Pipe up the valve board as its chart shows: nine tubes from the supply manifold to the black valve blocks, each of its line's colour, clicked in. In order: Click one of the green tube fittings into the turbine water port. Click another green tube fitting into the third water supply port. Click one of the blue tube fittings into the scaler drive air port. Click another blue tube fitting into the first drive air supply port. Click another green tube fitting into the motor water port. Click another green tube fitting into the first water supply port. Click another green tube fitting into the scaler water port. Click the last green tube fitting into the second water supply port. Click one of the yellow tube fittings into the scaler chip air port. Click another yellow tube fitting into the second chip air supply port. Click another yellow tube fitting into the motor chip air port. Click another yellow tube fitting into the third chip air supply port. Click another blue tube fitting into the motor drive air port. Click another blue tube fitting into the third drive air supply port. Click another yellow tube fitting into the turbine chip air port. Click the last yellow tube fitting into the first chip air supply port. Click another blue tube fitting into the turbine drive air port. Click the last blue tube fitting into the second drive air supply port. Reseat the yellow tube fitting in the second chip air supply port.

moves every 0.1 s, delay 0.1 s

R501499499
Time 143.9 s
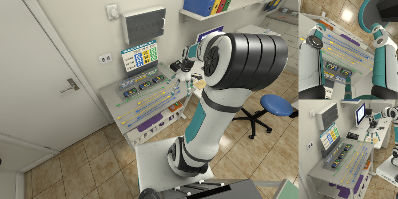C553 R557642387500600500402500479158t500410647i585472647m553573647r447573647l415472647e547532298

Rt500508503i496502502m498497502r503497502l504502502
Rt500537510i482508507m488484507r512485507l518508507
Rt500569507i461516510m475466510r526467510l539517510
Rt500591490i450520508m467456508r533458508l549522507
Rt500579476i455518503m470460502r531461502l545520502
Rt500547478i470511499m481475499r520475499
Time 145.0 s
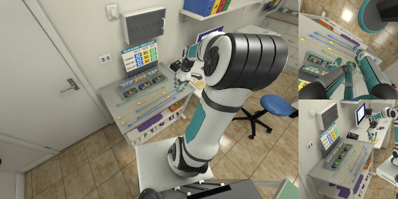C553 R557642387500600500402500479028t500519635i523497652m513519652r488521652l476498652e547532298

Rt500482511i506495462m503504464r497501462l497495464
Rt500486508i507496479m503506475r497505477l492495476
Rt500494503i505498494m502504493r497506490l497498490
Rt500498500i503499497m502503497r497504496l497498496
Ri502499497m501501497r500500499l500500499
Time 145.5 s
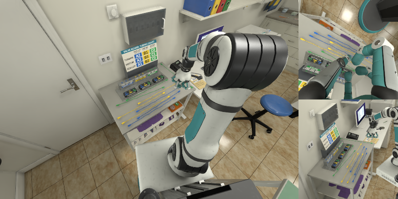C553 R557642387500600500402500479018t500501646i524493611m515521611r485520611l476492610e547532298

Rt500484505r504494502l507503502
Rt500484505l507503502
Rt500484504r505494502l507503502
Rt500483503r505494502l508502502
Rt500487501r505493502l508502501
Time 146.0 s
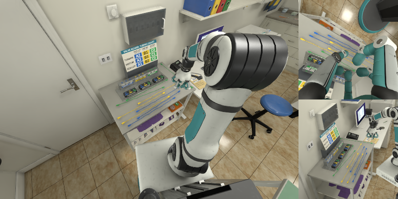C553 R557642387500600500402500479025t500484651i526492608m516521608r489515612l483495611e547532298

Rt500493500r505493501l508502501
Rt500501498r505493501l508503501
Rt500506496r505493501l508503500
Rt500506496r504493500l508504500
Rt500506496r503493501l508504500
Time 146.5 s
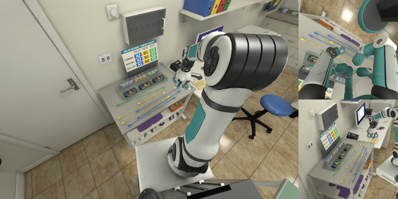C553 R557642387500600500402500479022t500478649i526492608m516521608r497509616l493495615e547532298

Rt500505497r501494502l507505499
Rt500503498r500494503l508506496
Rt500501499r499496503l508506494
Rr499496504l508507492
Rr499497504l507506492
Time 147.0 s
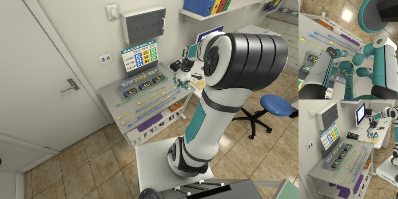C553 R557642387500600500402500479017t500484645i526492608m516521608r498507624l504498614e547532298

R501499498r499499504l507505492
Rr498500505l507503492
R501499498r498501505l507503491
Rr498502505l507502491
Rr498502505l507502491
